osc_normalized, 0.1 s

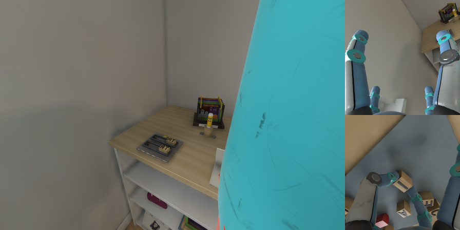R -102 -717 29, -1 1 -100, -18 98 1, 23, tips 0 -17 124, 96 0 108, 0 19 124, -94 0 111. L 409 291 410, 36 -93 -7, -92 -37 11, 126, tips 0 73 123, 73 0 123, 0 -73 123, -73 0 123. Base. Head -59 25. Camera 123 -79 375, 47 -78 -42, -86 -51 0

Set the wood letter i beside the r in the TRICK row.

[0.000, 0.000, 0.020, 0.000, 0.000, 0.000, 0.87, 0.000, 0.000, 0.000, -0.008, 0.000, 0.008, 0.000, 0.000, 0.000, 0.007, 0.000, 0.007, 0.000, 0.000, 0.000, 0.000, 0.000, 0.000, -1.00, 0.000, 0.000, 0.000, 0.000, 0.000, 0.000, 0.000, 0.000, 0.000, 0.000, 0.000, 0.000, 0.000, 0.000, 0.000, 0.000, 0.000]
